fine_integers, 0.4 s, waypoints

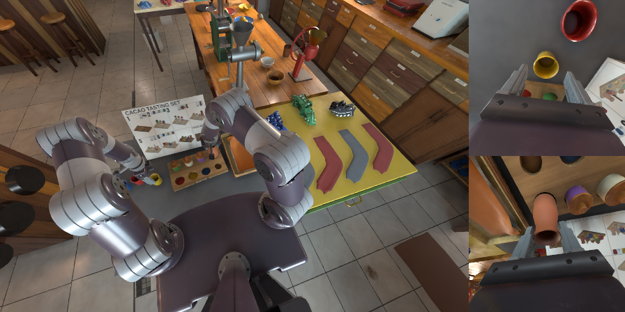R 490 -39 123, 32 0 -95, 1 100 0, 49. L 429 303 87, 1 -1 -100, 100 8 1, 73. Base. Camera 6 -18 845, 47 -15 -87, -30 -96 0
49038,-3922,12328,81,28110,40,4944,42885,30315,8710,21242,23040,4,7315,0,0,0

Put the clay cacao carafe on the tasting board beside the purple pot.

49038,-3892,11793,58,28098,5,4479,42911,30283,8730,21188,23122,69,7315,35,-19,0
